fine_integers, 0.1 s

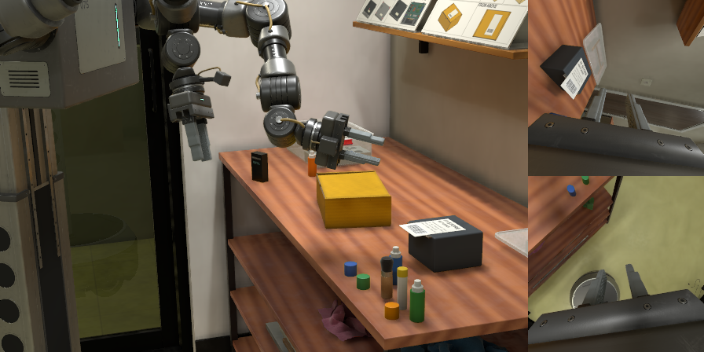R 418 -159 1032, 26 -25 -93, 0 -97 26, 35. L 736 25 1007, 98 1 -22, 21 -13 97, 35. Base. Camera 1001 -1604 1406, -29 92 -26, 96 29 -3
41840,-15887,103182,28555,458,3785,3525,73574,2523,100691,14675,13009,11856,3500,0,0,0

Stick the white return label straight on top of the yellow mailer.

41828,-15874,103186,28558,457,3782,3524,74601,-1413,100786,13089,13372,11591,3500,1,0,3
